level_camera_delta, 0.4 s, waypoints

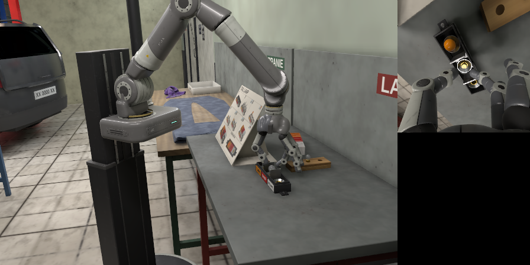R 236 457 1166, -3 100 2, 92 4 -38, 25, tips 0 -24 175, 30 97 176, 0 24 178, -30 96 176. Base. Camera 533, -2 28 96, 100 6 0

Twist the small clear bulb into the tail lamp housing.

R533446499509475476502t500498501i500520488m500500500r500523486 B500500500
